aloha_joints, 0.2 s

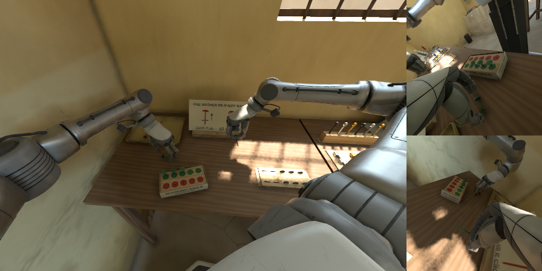R joints -14 95 8 125 110 -53 -31, 435 -436 925, -8 -2 -100, 55 83 -6, 0, tips 19 45 122, 20 56 123, 7 48 69, -11 46 61. L joints 84 8 -71 59 119 -84 -86, 574 -155 872, 0 0 -100, 86 50 0, 57, tips 13 -14 134, 26 -87 135, 7 -87 136, -11 -43 71. Torso joints 682. Base. Head -34 43. Camera 123 -50 1385, 60 -41 -69, -57 -82 0
[1.470, 0.139, -1.248, 1.033, 2.070, -1.470, -1.500, 0.55, 0.013, -0.014, 0.134, 0.026, -0.087, 0.135, 0.007, -0.087, 0.136, -0.011, -0.043, 0.071, -0.245, 1.661, 0.133, 2.188, 1.925, -0.933, -0.545, 0.00, 0.019, 0.045, 0.122, 0.020, 0.056, 0.123, 0.007, 0.048, 0.069, -0.011, 0.046, 0.061, 0.682, 0.000, 0.000, 0.000, -0.601, 0.750]

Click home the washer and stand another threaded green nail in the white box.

[1.469, 0.139, -1.251, 1.035, 2.068, -1.464, -1.499, 0.55, 0.012, -0.014, 0.134, 0.026, -0.087, 0.135, 0.007, -0.087, 0.136, -0.011, -0.043, 0.070, -0.506, 1.519, 0.418, 2.192, 1.897, -1.046, -0.602, 0.00, 0.019, 0.051, 0.120, 0.020, 0.054, 0.122, 0.007, 0.048, 0.069, -0.011, 0.046, 0.062, 0.683, 0.000, 0.000, 0.001, -0.601, 0.750]
